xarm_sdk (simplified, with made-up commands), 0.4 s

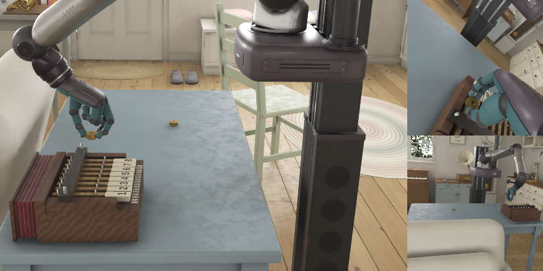R 488 125 932, -1 0 -100, -100 -5 1, 19, tips 15 30 124, 24 63 125, 6 65 125, -10 43 56, -22 42 51. Base. Camera 296 1425 1431, -5 -93 -36, -100 4 2
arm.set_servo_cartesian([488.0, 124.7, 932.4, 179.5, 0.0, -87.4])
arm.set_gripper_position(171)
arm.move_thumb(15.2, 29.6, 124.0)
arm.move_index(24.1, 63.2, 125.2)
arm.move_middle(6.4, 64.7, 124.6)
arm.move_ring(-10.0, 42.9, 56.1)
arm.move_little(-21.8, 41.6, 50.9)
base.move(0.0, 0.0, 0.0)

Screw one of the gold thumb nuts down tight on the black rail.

arm.set_servo_cartesian([514.3, 116.8, 923.5, 180.1, 0.3, -89.5])
arm.set_gripper_position(43)
arm.move_thumb(17.4, 39.7, 121.0)
arm.move_index(22.7, 56.7, 123.5)
arm.move_middle(5.7, 60.7, 122.7)
arm.move_ring(-10.2, 42.4, 56.4)
arm.move_little(-21.3, 41.0, 51.1)
base.move(-0.2, 0.0, 0.0)
